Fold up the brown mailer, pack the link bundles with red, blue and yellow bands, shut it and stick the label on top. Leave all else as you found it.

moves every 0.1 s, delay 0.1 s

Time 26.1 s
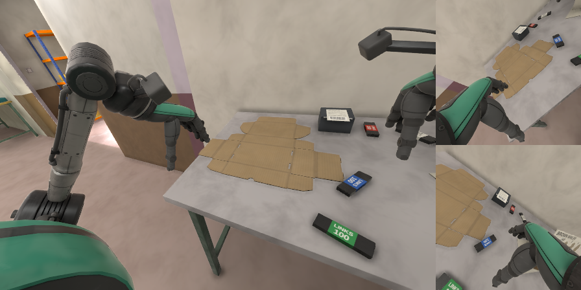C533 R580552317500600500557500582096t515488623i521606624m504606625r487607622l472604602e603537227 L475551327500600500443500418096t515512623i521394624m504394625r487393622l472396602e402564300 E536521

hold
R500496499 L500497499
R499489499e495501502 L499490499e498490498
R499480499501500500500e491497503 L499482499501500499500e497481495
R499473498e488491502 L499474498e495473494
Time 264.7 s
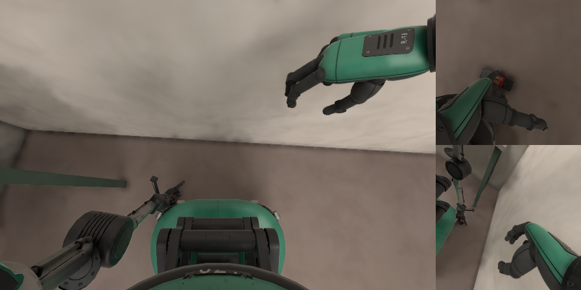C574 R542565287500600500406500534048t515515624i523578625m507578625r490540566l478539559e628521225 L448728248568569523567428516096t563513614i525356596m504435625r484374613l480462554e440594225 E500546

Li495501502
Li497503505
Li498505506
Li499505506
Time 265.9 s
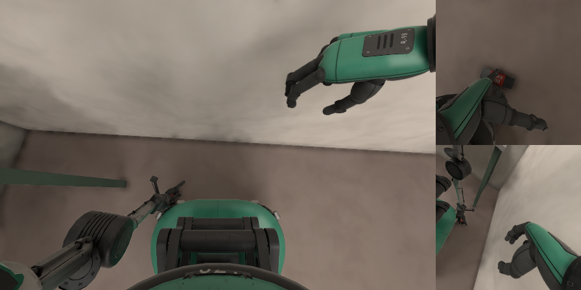C574 R542565287500600500406500534048t515515624i523578625m507578625r490540566l478539559e628521225 L448728248568569523568428516096t563513614i526350589m504435625r488373612l480462554e440594225 E500546

Li501502503
Li504504506
Li503509512
Li502509512
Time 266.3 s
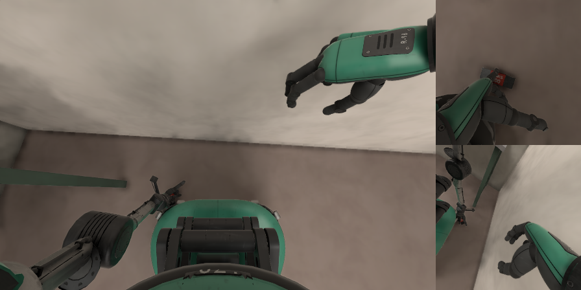C574 R542565287500600500406500534048t515515624i523578625m507578625r490540566l478539559e628521225 L448728248568569523568428517096t563513614i528352592m504435625r489374613l480462554e440594225 E500546

Li498509511
Li493510510
Li489510510
Li489510510
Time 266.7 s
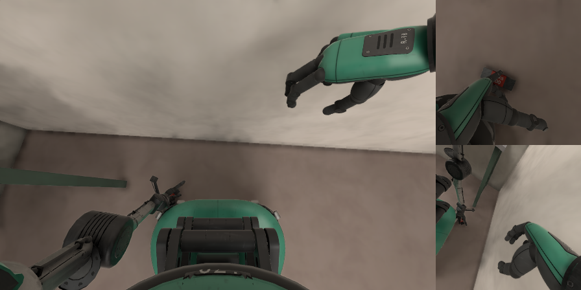C574 R542565287500600500406500534048t515515624i523578625m507578625r490540566l478539559e628521225 L448728248568570523568428517096t563513614i530358599m504435625r488375614l480462554e440594225 E500546

Li489511509
Li489510509
Li489508507
hold
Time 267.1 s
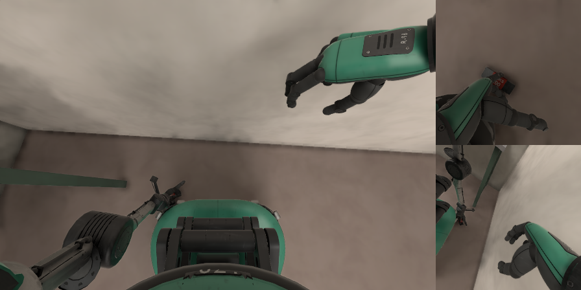C574 R542565287500600500406500534048t515515624i523578625m507578625r490540566l478539559e628521225 L448728248568570523568428516096t563513614i528363605m504435625r484377615l480462554e440594225 E500546

Li490500500
Li490495495
hold
Li490495495
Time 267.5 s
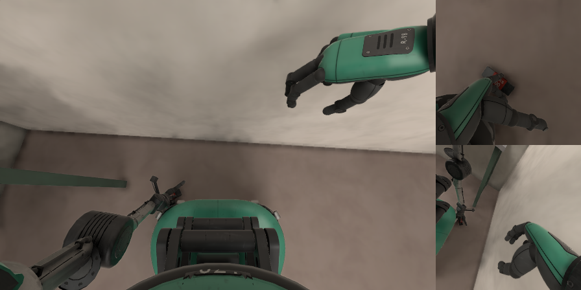C574 R542565287500600500406500534048t515515624i523578625m507578625r490540566l478539559e628521225 L448728248568569523568428516096t563513614i528363605m504435625r484376614l480462554e440594225 E500546

Li490496494
Li490496494
Li490502501
Li490508507
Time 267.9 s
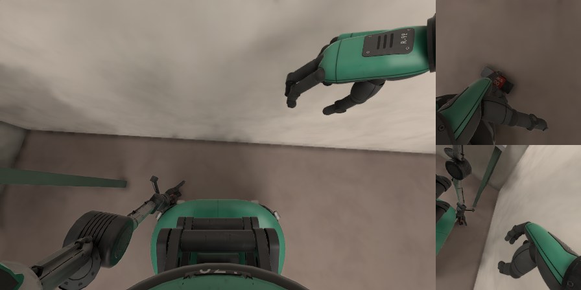C574 R542565287500600500406500534048t515515624i523578625m507578625r490540566l478539559e628521225 L448728248568569523568428516096t563513614i526358599m504435625r484374613l480462554e440594225 E500546

hold
Lr507497498
Li491506505r508496497
Li491505505r508495497
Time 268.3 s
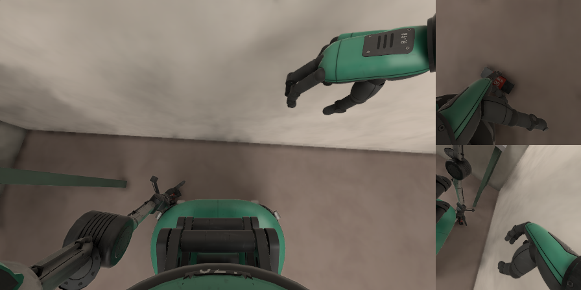C574 R542565287500600500406500534048t515515624i523578625m507578625r490540566l478539559e628521225 L448728248568570523568428516096t563513614i526360600m504435625r483375614l480462554e440594225 E500546

Li491504504
hold
Lr508496497
L500500498501499500500
L500499498e497501486
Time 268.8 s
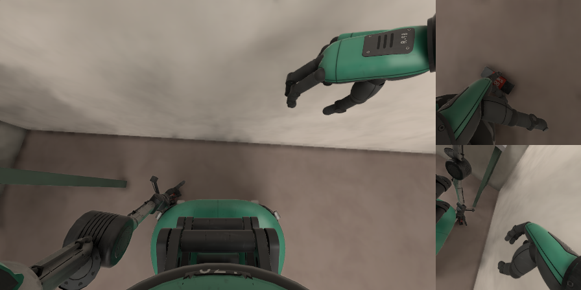C574 R542565287500600500406500534048t515515624i523578625m507578625r490540566l478539559e628521225 L448728248568570523568428517096t563513614i526360601m504435625r483375614l480462554e440594226 E500546

L499498499e494501478
L500496499e492501475
L501496499i490504503e492500478
L500496498r508497498e494499483
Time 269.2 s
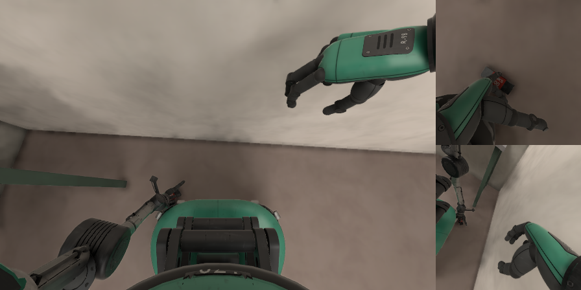C574 R542565287500600500406500534048t515515624i523578625m507578625r490540566l478539559e628521225 L448727248568569523568428516096t563513614i525360601m504435625r483374613l480462554e438594218 E500546

L500496498i493503502
L500496498r509498498
L499495499500499500500i493503502r508497498
L498494499i496504503r503498499
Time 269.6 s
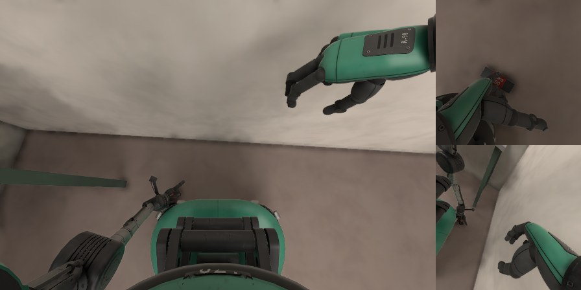C574 R542565287500600500406500534048t515515624i523578625m507578625r490540566l478539559e628521225 L448725248568569524567428516096t563513614i518363603m504435625r490373612l480462555e436594212 E500546

L498494500
L498493500
L498493501
L498492501
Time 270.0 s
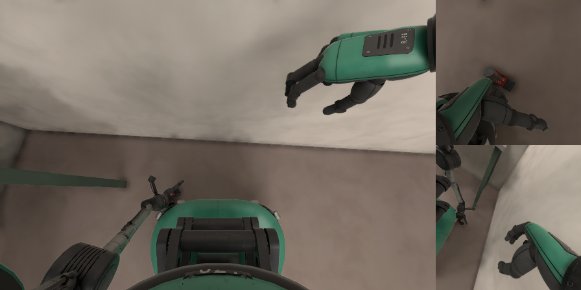C574 R542565287500600500406500534048t515515624i523578625m507578625r490540566l478539559e628521225 L447723248568569524567428516096t563513614i516366605m504435625r491371612l480462555e434593207 E500546

L498492502
L498492502
L498494502
hold
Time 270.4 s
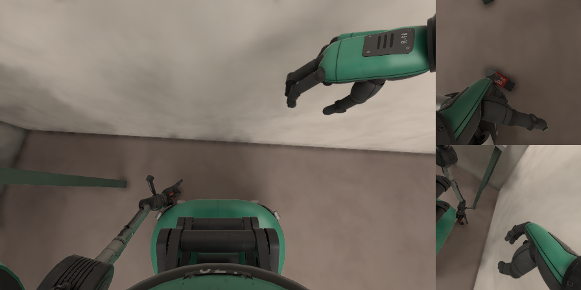C574 R542565287500600500406500534048t515515624i523578625m507578625r490540566l478539559e628521225 L446720249568569524568428517096t563513614i516366605m504435625r491371612l480462555e433592203 E500546

hold
hold
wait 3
L501501500
hold
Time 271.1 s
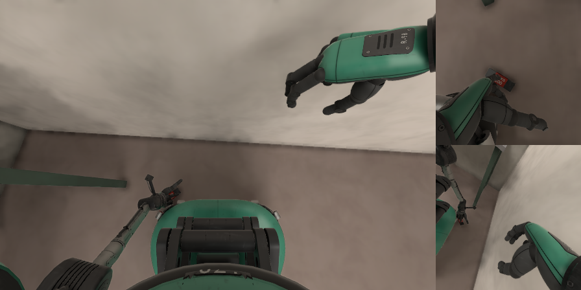C574 R542565287500600500406500534048t515515624i523578625m507578625r490540566l478539559e628521225 L446719249568569524567428516096t563513614i516366605m504435625r491371612l480462555e433592203 E500546

hold
hold
Li504504505m500492500r498509505
Li505504505m501490501r497513507
